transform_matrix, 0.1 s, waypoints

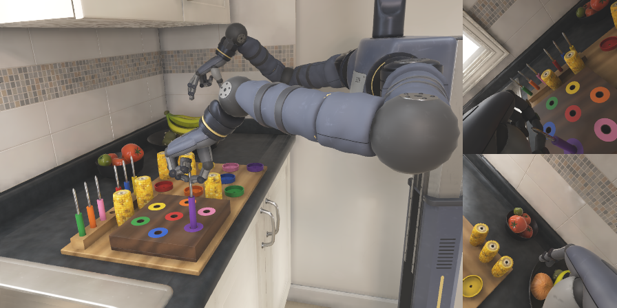R 544 -284 246, 0 0 -100, 100 0 0, 96, tips 15 -12 123, 23 106 124, 6 106 125, -10 40 66, -21 39 60. L 516 276 149, 10 0 -99, -97 23 -10, 0, tips 18 -37 106, 19 -53 108, 6 -44 64, -10 -41 58, -21 -42 53. Base. Camera 353 971 437, 9 -95 -31, -100 -8 -6
right matrix: 0.000 1.000 0.000 0.544 1.000 0.000 0.000 -0.284 0.000 0.000 -1.000 0.246; gripper: 0.096; thumb: 0.015 -0.012 0.123; index: 0.023 0.106 0.124; middle: 0.006 0.106 0.125; ring: -0.010 0.040 0.066; little: -0.021 0.039 0.060
left matrix: -0.231 -0.968 0.102 0.516 -0.973 0.233 0.001 0.276 -0.025 -0.099 -0.995 0.149; gripper: 0.000; thumb: 0.018 -0.037 0.106; index: 0.019 -0.053 0.108; middle: 0.006 -0.044 0.064; ring: -0.010 -0.041 0.058; little: -0.021 -0.042 0.053
base: 0.000 0.000 0.000

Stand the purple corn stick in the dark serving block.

right matrix: 0.000 1.000 0.000 0.544 1.000 0.000 0.000 -0.284 0.000 0.000 -1.000 0.247
left matrix: -0.232 -0.968 0.101 0.516 -0.972 0.233 0.001 0.276 -0.025 -0.098 -0.995 0.139; thumb: 0.018 -0.041 0.104; index: 0.020 -0.050 0.106; ring: -0.010 -0.041 0.059; little: -0.021 -0.041 0.053
